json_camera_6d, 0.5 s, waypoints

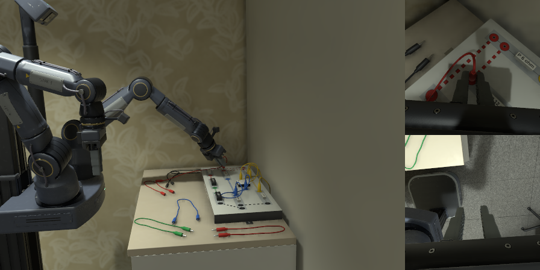R -298 97 1102, 4 98 20, 8 19 -98, 25. L 93 133 1827, 48 65 59, 71 11 -69, 11. Base. Camera 1371, -3 -98 -20
{"right": {"position": [-0.298, 0.097, 1.102], "rotation": [0.996, -0.051, 0.075, 0.084, 0.194, -0.977], "gripper": 0.025}, "left": {"position": [0.093, 0.133, 1.827], "rotation": [0.514, -0.756, 0.406, 0.711, 0.110, -0.694], "gripper": 0.011}, "base": [0.000, 0.000, 0.000]}

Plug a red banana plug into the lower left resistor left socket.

{"right": {"position": [-0.298, 0.097, 1.103], "rotation": [0.996, -0.051, 0.075, 0.084, 0.194, -0.977], "gripper": 0.025}, "left": {"position": [0.091, 0.147, 1.829], "rotation": [0.521, -0.751, 0.407, 0.711, 0.118, -0.693], "gripper": 0.000}, "base": [0.000, 0.000, 0.000]}
